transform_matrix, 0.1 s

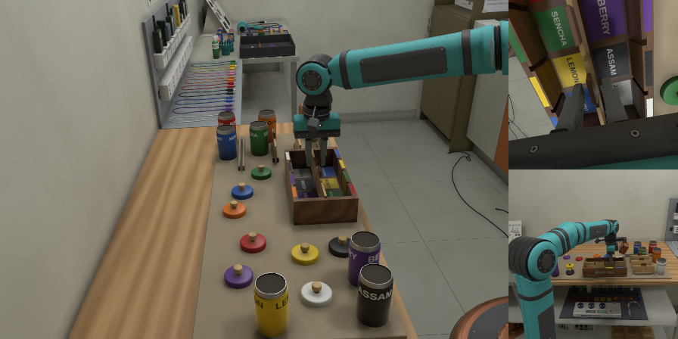R 684 -70 934, 0 1 -100, 95 31 1, 23. Camera 497 961 1466, 29 -84 -47, -95 -30 -5
matrix: -0.313 0.950 0.003 0.684 0.950 0.313 0.007 -0.070 0.005 0.005 -1.000 0.934; gripper: 0.023

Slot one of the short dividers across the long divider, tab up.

matrix: -0.314 0.950 0.003 0.685 0.950 0.314 0.006 -0.071 0.005 0.005 -1.000 0.950
